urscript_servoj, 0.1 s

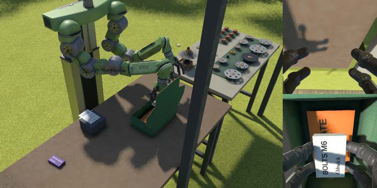R joints -24 35 59 12 49 -141 76, 593 7 908, -2 -11 -99, 100 2 -2, 44, tips 18 -30 146, 18 30 146, -18 30 146, -18 -30 146. L joints 18 -24 71 84 52 -122 -61, 538 304 924, 56 1 -83, -1 100 0, 65, tips 18 40 146, 18 -40 147, -18 -40 146, -18 41 147. Torso joints 614. Base. Camera 1311 -1050 2002, -49 60 -63, 77 64 1
servoj([-0.4230, 0.6085, 1.0310, 0.2099, 0.8492, -2.4559, 1.3267]) # right
rq_move(166) # right
set_thumb([0.018, -0.030, 0.146]) # right
set_index([0.018, 0.030, 0.146]) # right
set_middle([-0.018, 0.030, 0.146]) # right
set_ring([-0.018, -0.030, 0.146]) # right
servoj([0.3172, -0.4195, 1.2409, 1.4714, 0.9027, -2.1278, -1.0708]) # left
rq_move(124) # left
set_thumb([0.018, 0.040, 0.146]) # left
set_index([0.018, -0.040, 0.147]) # left
set_middle([-0.018, -0.040, 0.146]) # left
set_ring([-0.018, 0.041, 0.147]) # left
set_torso([0.614])
set_base([0.000, 0.000, 0.0000])

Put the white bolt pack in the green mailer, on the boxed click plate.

servoj([-0.4575, 0.6255, 0.9028, 0.2660, 0.7417, -2.3503, 1.2892]) # right
rq_move(196) # right
set_thumb([0.018, -0.018, 0.143]) # right
set_index([0.018, 0.014, 0.142]) # right
set_middle([-0.018, 0.014, 0.142]) # right
set_ring([-0.018, -0.014, 0.142]) # right
servoj([0.3164, -0.4204, 1.2421, 1.4717, 0.9039, -2.1288, -1.0698]) # left
set_thumb([0.018, 0.041, 0.146]) # left
set_index([0.018, -0.041, 0.147]) # left
set_middle([-0.018, -0.041, 0.147]) # left
set_ring([-0.018, 0.040, 0.147]) # left
set_base([0.000, 0.000, -0.0002])
